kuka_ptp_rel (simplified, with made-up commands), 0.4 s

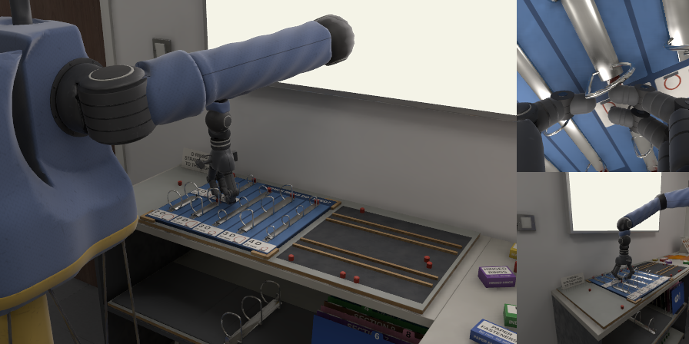R joints 99 22 -117 112 -66 -4 117, 666 -32 815, 6 -1 -100, 48 88 1, 13, tips 0 -19 159, 15 15 155, -15 17 160. Torso joints 683. Base. Camera -735 -1113 1599, 77 52 -36, 56 -83 -1

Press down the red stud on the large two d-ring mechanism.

PTP_REL {A1 -0.29, A2 -0.06, A3 -0.10, A4 -0.34, A5 0.15, A6 -0.15, A7 -0.27}
GRIP(16.8)
SET_index({index_x 0.0, index_y 3.3, index_z 4.1})
